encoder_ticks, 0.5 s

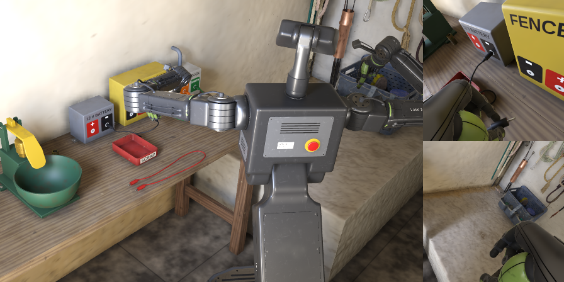R joints 108 96 -72 133 87 -89 58, 342 -361 321, 5 16 -99, 95 -31 0, 15, tips 15 26 124, 15 69 125, 6 43 74, -10 40 66, -21 39 60. L joints 74 54 -84 94 55 -102 150, 503 386 78, 25 -7 -97, 29 -95 14, 2, tips 15 -35 124, 17 -57 126, 7 -45 63, -10 -43 56, -22 -42 51. Torso joints 394. Base. Camera -1332 509 1181, 82 -16 -55, -14 -99 8
3272,3140,1232,3565,3042,1036,2708,15,15,26,124,15,69,125,6,43,74,-10,40,66,-21,39,60,2885,2666,1093,3114,2673,889,3754,2,15,-35,124,17,-57,126,7,-45,63,-10,-43,56,-22,-42,51,394,0,0,2048

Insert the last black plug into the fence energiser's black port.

3271,3141,1232,3565,3042,1036,2707,14,15,26,124,15,68,125,6,43,74,-10,40,66,-21,39,59,2855,2622,1136,2956,2714,854,3888,0,16,-44,121,17,-48,122,7,-45,63,-11,-42,56,-22,-42,50,394,0,0,2048
